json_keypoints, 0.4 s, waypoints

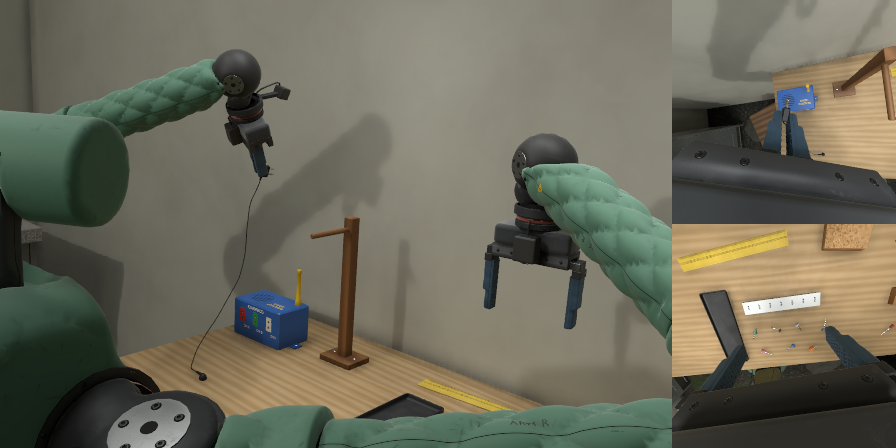R 640 -360 256, 0 0 -100, 0 -100 0, 110. L 730 252 379, 47 13 -87, -40 -85 -34, 8. Camera -325 -721 579, 79 58 -21, 60 -80 5
{"right": {"points": [639.9, -359.7, 376.0, 639.7, -294.9, 255.9, 639.7, -424.9, 256.1]}, "left": {"points": [673.1, 237.2, 484.2, 724.0, 240.4, 374.7, 735.1, 264.3, 384.1]}}

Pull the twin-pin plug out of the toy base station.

{"right": {"points": [639.6, -360.4, 375.8, 639.5, -295.5, 255.7, 639.5, -425.5, 255.8]}, "left": {"points": [688.7, 149.5, 584.5, 743.1, 167.5, 478.6, 753.7, 181.5, 488.2]}}
